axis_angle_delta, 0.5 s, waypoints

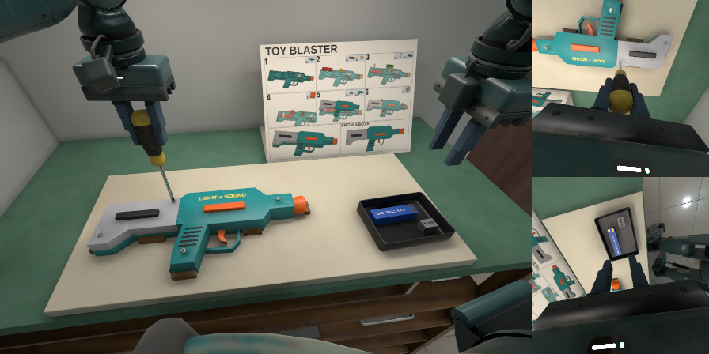R 317 -394 221, 0 0 -100, -98 20 0, 30. L 501 39 223, 0 0 -100, 34 94 0, 29. Base. Head -19 43. Camera 107 -27 459, 69 -24 -68, -33 -95 0

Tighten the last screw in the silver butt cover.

right position: 0.0 0.0 0.0
left position: 0.1 0.1 0.5; rotation: 0.00 0.01 1.00 30.8; gripper: 0.0
base: 0.0 0.0 0.0
